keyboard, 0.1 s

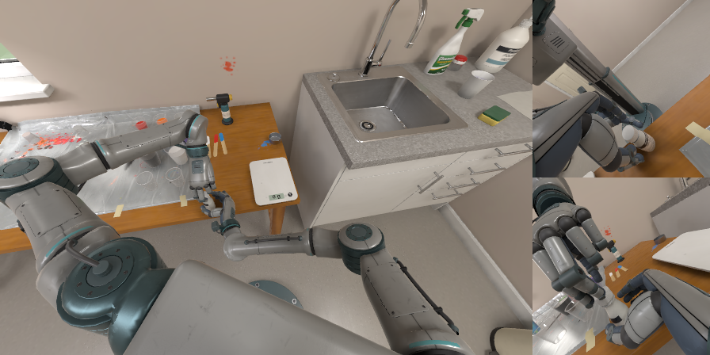R -211 639 330, -86 29 41, 43 0 90, 49, tips 15 16 122, 21 79 123, 4 79 123, -12 80 120, -28 81 107. L -216 575 332, -1 100 0, -12 0 99, 46, tips 15 -17 121, 24 -78 123, 6 -78 122, -8 -31 78, -18 -32 70. Camera 1453, 0 83 56, 100 0 0

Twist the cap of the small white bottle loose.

R> a1 j1 x1 L> w1 q11
